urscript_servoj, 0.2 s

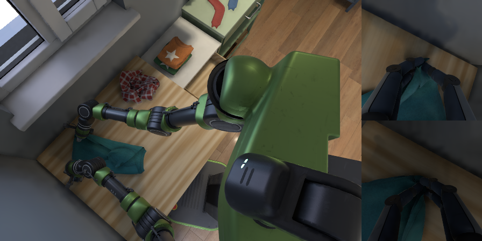R joints 2 26 57 48 -71 55, 711 -151 788, 49 8 -87, 17 -99 0, 0, tips 0 -5 145, 12 4 147, -12 4 147. L joints -27 19 64 -53 -41 -140, 664 58 789, 34 33 -88, 94 -17 30, 0, tips 0 6 145, 12 -4 146, -12 -5 147. Torso joints 646. Base. Camera 180 4 1918, 3 -28 -96, -98 -20 3
servoj([0.0332, 0.4485, 0.9909, 0.8448, -1.2329, 0.9626]) # right
rq_move(255) # right
set_thumb([0.000, -0.005, 0.145]) # right
set_index([0.012, 0.004, 0.147]) # right
set_middle([-0.012, 0.004, 0.147]) # right
servoj([-0.4705, 0.3290, 1.1219, -0.9229, -0.7091, -2.4416]) # left
rq_move(255) # left
set_thumb([0.000, 0.006, 0.145]) # left
set_index([0.012, -0.004, 0.146]) # left
set_middle([-0.012, -0.005, 0.147]) # left
set_torso([0.646])
set_base([0.000, 0.000, 0.0000])

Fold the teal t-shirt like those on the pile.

servoj([0.0378, 0.4502, 1.0044, 0.8821, -1.2338, 1.0388]) # right
set_thumb([0.000, 0.021, 0.129]) # right
set_index([0.012, -0.017, 0.136]) # right
set_middle([-0.012, -0.017, 0.135]) # right
servoj([-0.4615, 0.3217, 1.1624, -0.8657, -0.7094, -2.4730]) # left
set_thumb([0.000, -0.019, 0.129]) # left
set_index([0.012, 0.015, 0.136]) # left
set_middle([-0.012, 0.015, 0.135]) # left
